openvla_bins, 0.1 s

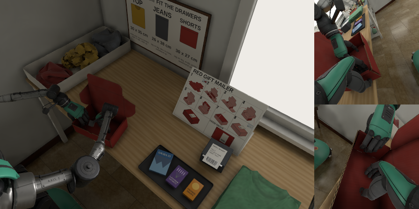R -279 131 1275, 12 74 66, -70 -41 58, 42, tips 15 19 124, 21 77 125, 4 75 125, -12 75 122, -27 77 110. L -423 102 1277, -4 64 77, -94 -28 19, 21, tips 16 -33 123, 21 -67 125, 4 -70 125, -12 -71 121, -28 -68 110. Base. Camera 1854, 1 -65 -76

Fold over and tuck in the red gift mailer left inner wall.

128 128 128 128 128 128 135 128 128 128 128 127 128 128 128 128 128 128 128 128 128 128 128 128 128 128 128 128 9 129 123 125 128 130 127 128 129 128 128 129 128 128 129 127 128 128 128
